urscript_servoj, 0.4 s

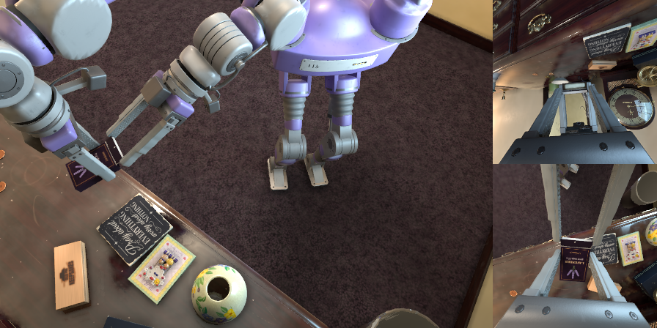R joints 45 43 80 10 93 20, 423 -596 117, -7 16 -98, 91 41 0, 54. L joints -57 45 98 8 29 -18, 406 -558 133, 34 -77 -53, 91 40 1, 54. Torso joints 268. Camera 730 -405 616, -48 10 -87, 13 99 4
servoj([0.7873, 0.7511, 1.3979, 0.1738, 1.6250, 0.3564]) # right
rq_move(84) # right
servoj([-0.9961, 0.7857, 1.7146, 0.1374, 0.5013, -0.3224]) # left
rq_move(81) # left
set_torso([0.268])

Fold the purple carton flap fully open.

servoj([0.7877, 0.7461, 1.4036, 0.1735, 1.6230, 0.3561]) # right
rq_move(96) # right
servoj([-0.9995, 0.8145, 1.6708, 0.1295, 0.4958, -0.3114]) # left
rq_move(89) # left
